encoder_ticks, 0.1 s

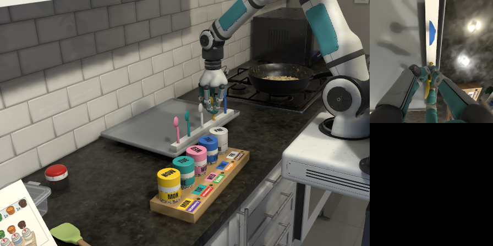R joints 13 22 108 3 53 -140, 543 -102 95, -4 5 -100, -58 81 6, 3, tips 0 -10 147, 7 -3 151, 3 7 150, -7 9 148, -12 -4 147. Torso joints 701. Base. Camera -153 1090 616, 53 -76 -38, -83 -56 -4
2197,2293,3273,2079,2655,453,3,0,-10,147,7,-3,151,3,7,150,-7,9,148,-12,-4,147,701,0,0,2048

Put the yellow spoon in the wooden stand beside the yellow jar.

2197,2273,3271,2079,2674,459,0,0,0,142,-10,4,142,-6,-9,140,3,-4,138,1,0,139,701,0,0,2048
